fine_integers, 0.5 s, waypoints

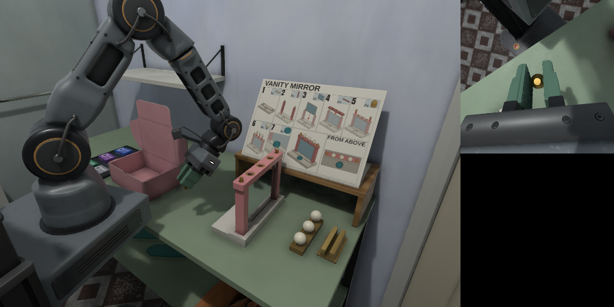R 270 -161 147, -54 43 -72, 62 79 0, 17. Base. Camera -261 -525 523, 83 36 -42, 39 -92 -1
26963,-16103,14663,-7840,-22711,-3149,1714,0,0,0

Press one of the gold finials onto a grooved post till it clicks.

26266,-28407,22165,-3970,-23480,-1597,0,1,0,-3
